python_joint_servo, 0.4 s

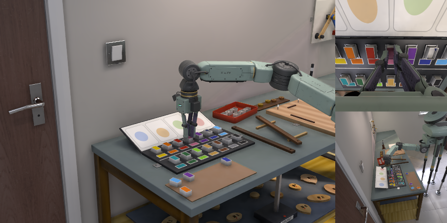R joints 5 103 -90 73 -77 94 64, 738 331 36, 0 1 -100, 9 -100 -1, 12. Torso joints 557. Base. Camera -503 1250 685, 78 -52 -34, -56 -83 -1
arm.servo_j([0.081, 1.802, -1.568, 1.281, -1.351, 1.634, 1.120])
arm.gripper.move(0.012)
torso.move(0.557)
base.move(0.000, 0.000, 0.000)

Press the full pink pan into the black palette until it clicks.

arm.servo_j([0.076, 1.776, -1.593, 1.284, -1.367, 1.613, 1.122])
torso.move(0.556)
